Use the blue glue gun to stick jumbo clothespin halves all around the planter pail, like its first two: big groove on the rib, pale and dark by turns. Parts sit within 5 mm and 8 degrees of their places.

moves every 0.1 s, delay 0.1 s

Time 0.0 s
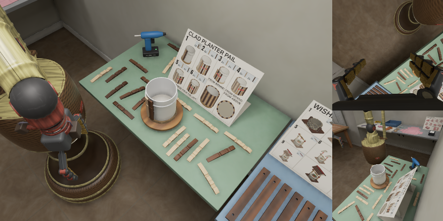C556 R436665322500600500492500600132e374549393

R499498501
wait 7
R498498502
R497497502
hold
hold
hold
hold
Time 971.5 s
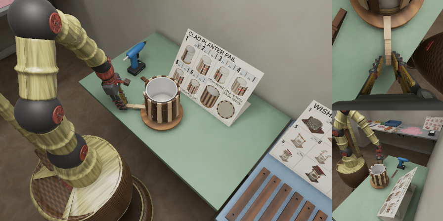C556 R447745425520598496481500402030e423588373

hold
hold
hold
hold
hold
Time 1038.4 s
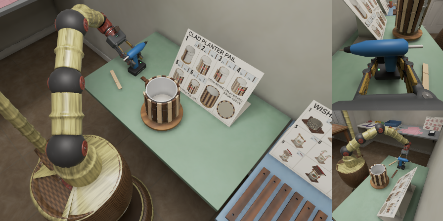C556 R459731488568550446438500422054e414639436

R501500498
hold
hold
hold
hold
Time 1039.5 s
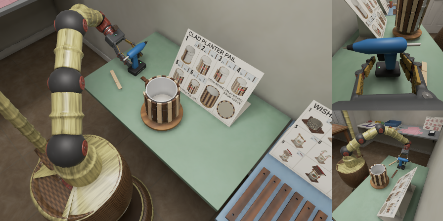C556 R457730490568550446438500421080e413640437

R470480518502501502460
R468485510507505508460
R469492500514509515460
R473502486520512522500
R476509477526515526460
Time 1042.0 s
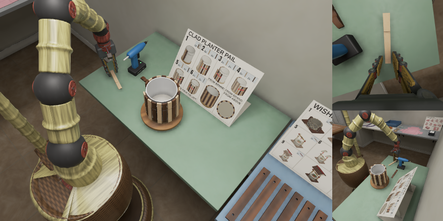C556 R425745482502600496411500454032e420604407

R500498499
hold
hold
hold
hold
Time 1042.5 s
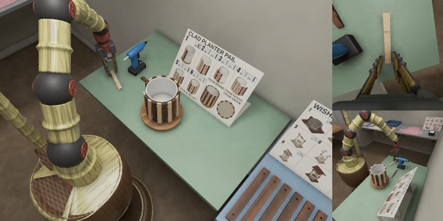C556 R425745482502600496411500454026e420604407

hold
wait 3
R501492498
R502486496499499499500
R507481489494496496500
R512481479488492493500
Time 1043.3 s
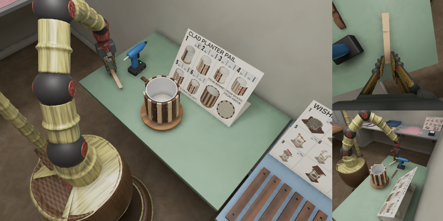C556 R426742481503600495411500454018e420602406

R519487467481487488500
R525493458475482483500
R528496454473481479500
R529495454475480476500
R530495452477480474500
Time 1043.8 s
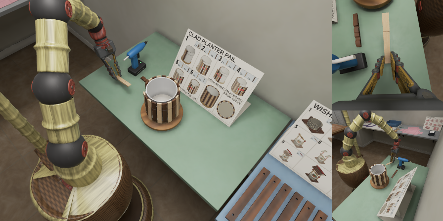C556 R436737465530589467425500433018e416605409

R529494452478480472500
R529494453480480470500
R529495455482480469500
R529495455484480469500
R528495456487481469500
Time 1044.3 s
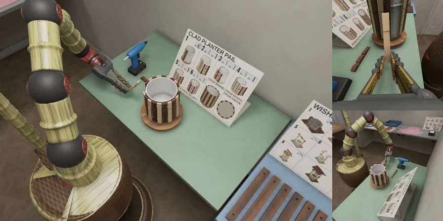C556 R451735441578548459454501411018e405612414

R528496460490483472500
R528497467493486476500
R523497478496491485500
R516498487498495493500
R508498494
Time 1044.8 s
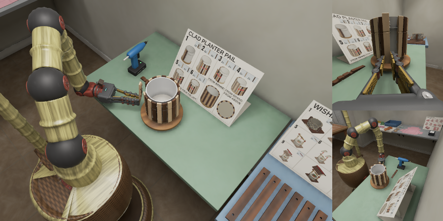C556 R465734423598503479479500402018e400628422

R503499497
R500499499
Re498503511
hold
hold
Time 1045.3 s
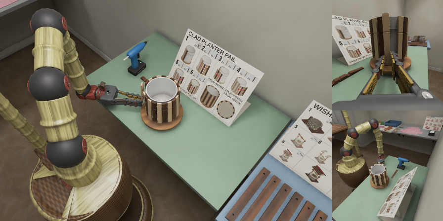C556 R467733422598501481481500402018e401629423

hold
R502499496500500499500
R505500495
R506500495
R505499496
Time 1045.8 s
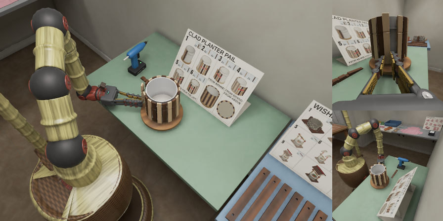C556 R468734421598500481481500402018e402630425

R504499496
R503499497
hold
R501498499
R501498499
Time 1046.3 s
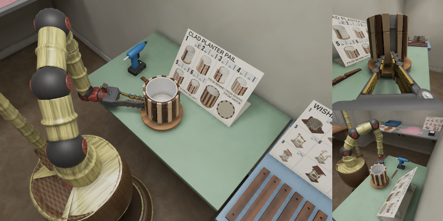C556 R470734420598500481481500402018e404630425

R502498498
R502499498
hold
R501499499
hold
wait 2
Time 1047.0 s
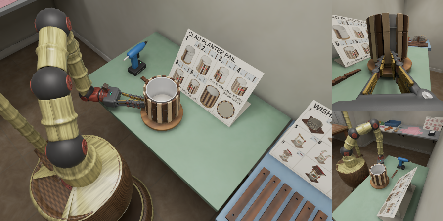C556 R471734420598500481481500402018e404630425

hold
hold
hold
R501498498
hold
hold
Re501502506
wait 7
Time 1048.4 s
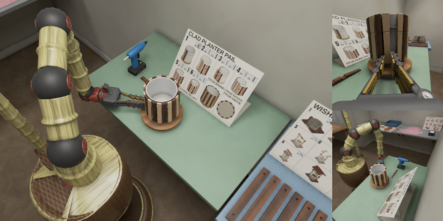C556 R471734420598500481481500402018e404630425

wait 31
R500499499501500500509
hold
hold
hold
hold
hold
hold
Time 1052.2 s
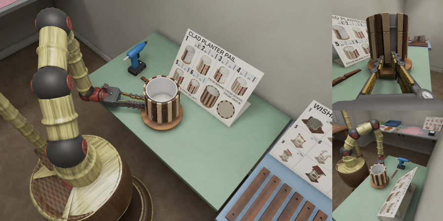C556 R471734420598500481481500402028e404630425

hold
R499498499
R496498499
R490498501
R481498503
R477499503
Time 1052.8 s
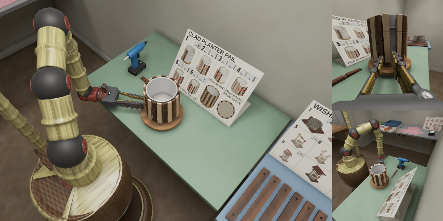C556 R468734421598500481481501402028e403630425

R478499503
R485499501
R493498500500501500500
hold
hold
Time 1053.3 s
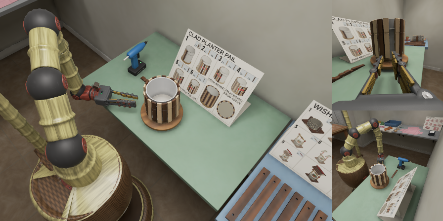C556 R460734422598500480480500402028e395630424

hold
R501492501501507503512
R502484505502516506500
R503471511505530510500
R504462515508541513500
